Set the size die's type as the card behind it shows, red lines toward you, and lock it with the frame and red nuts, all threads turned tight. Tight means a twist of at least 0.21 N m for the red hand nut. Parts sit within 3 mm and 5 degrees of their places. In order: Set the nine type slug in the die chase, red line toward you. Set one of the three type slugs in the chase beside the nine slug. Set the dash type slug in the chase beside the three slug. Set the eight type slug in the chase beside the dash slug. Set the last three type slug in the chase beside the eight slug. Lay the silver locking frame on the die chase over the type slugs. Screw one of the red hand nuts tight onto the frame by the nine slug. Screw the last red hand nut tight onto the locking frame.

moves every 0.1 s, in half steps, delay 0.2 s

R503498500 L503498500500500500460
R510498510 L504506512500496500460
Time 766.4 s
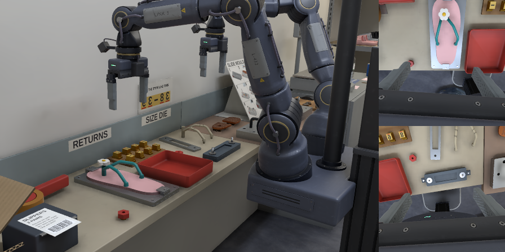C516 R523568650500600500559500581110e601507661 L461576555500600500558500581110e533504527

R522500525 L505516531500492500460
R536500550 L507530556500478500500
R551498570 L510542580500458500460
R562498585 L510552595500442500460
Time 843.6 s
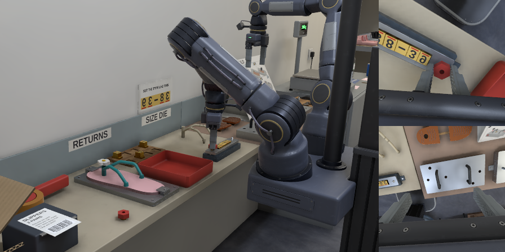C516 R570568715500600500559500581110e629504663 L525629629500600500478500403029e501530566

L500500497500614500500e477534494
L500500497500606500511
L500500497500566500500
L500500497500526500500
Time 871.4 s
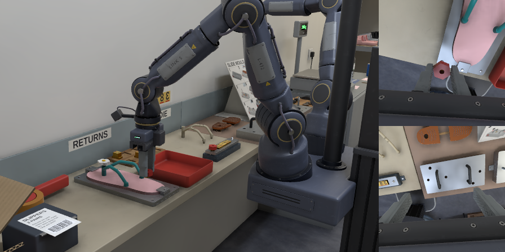C516 R570568715500600500559500581110e629504664 L478618539500600499532501595031e532506519

L557498603501474498500e491502513
L557498603500474500500e484504516
L557498601500476500500
L557500601503476500500
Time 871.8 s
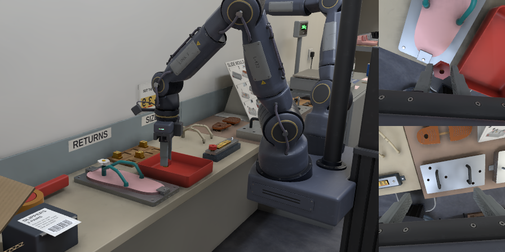C516 R570568715500600500559500581110e629505664 L490618561500600499514501599031e531506523

L555500599503474500500
L557500603501474498500
L555498602500476500500
L557498603502474501500
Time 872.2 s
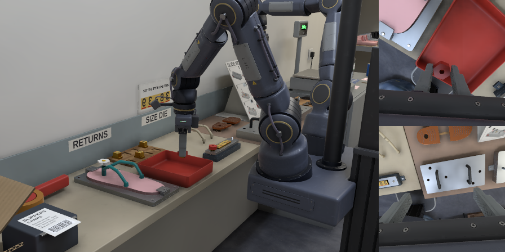C516 R570568715500600500559500581110e629505664 L500618580500600500499500600031e526507528

L555498599502474501500e468514570
L557500603501474498500
L555500602501476498500
L557498601502476501500
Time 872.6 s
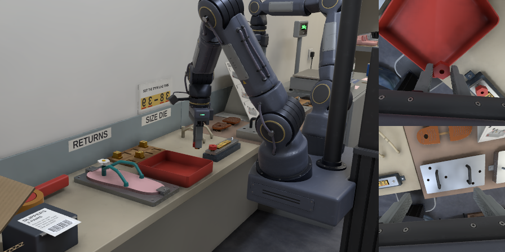C516 R570568715500600500559500581110e629505664 L512618601499600499481500598031e519509542

L555498599502476501500
L555500602500474500500
L555500602501474498500e509524592
L555498599503476500500e515526586
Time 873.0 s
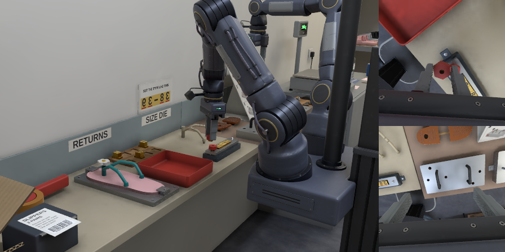C516 R570568715500600500559500581110e629505663 L525618625500600499462501593031e518513566

L557498601503476500500e524528588
L557500601502476501500e531530588
L551508594502480501500
L546520584502486501500
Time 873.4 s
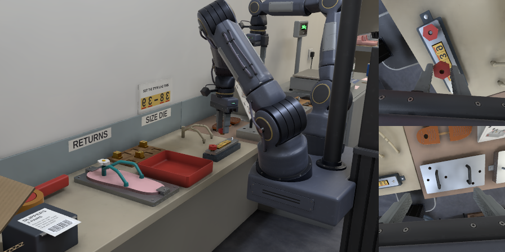C516 R570568715500600500559500581110e629505663 L537618647500600499446501584031e523519585

L531532556500492500500
L514536525
L504524505503498500500
hold
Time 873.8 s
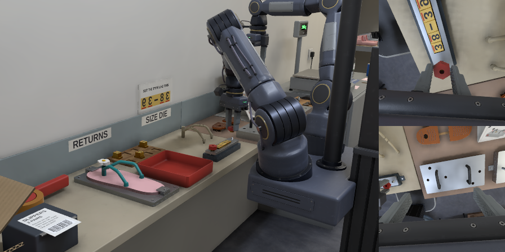C516 R570568715500600500559500581110e629505663 L545622662500600499439501579031e528525596

hold
L500498497
hold
hold
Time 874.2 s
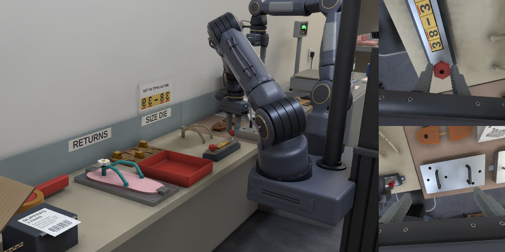C516 R570568715500600500559500581110e629505663 L546626663500600500438500579031e528526598

L499500494
hold
hold
L500498497
hold
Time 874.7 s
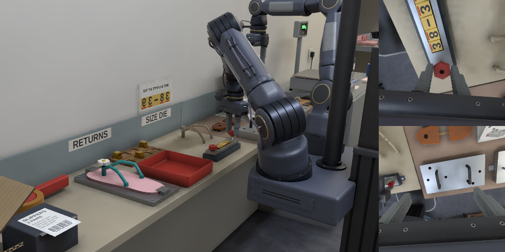C516 R570568715500600500559500581110e629505663 L545626662500600500438500579031e528526597

hold
L500500497
L501504496
hold
L501504498
L501504498
L500506497
